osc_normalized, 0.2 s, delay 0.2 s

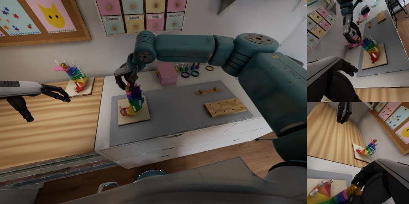R 501 30 196, 0 -1 -100, 62 79 -1, 18, tips 14 29 124, 24 63 125, 6 62 124. L 416 303 231, 0 0 -100, -58 82 0, 96, tips 15 12 123, 21 -106 124, 4 -106 125. Base. Head -12 52. Camera 132 -16 537, 60 -13 -79, -21 -98 0

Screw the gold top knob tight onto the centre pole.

[0.000, 0.001, 0.006, 0.006, 0.002, -0.661, 0.93, 0.006, -0.004, -0.002, 0.000, 0.000, 0.000, 0.000, 0.000, 0.000, 0.000, 0.000, 0.000, 0.000, 0.000, 0.000, -1.00, 0.000, 0.000, 0.000, 0.000, 0.000, 0.000, 0.000, 0.000, 0.000, 0.000, 0.000, 0.000, 0.000, 0.000]
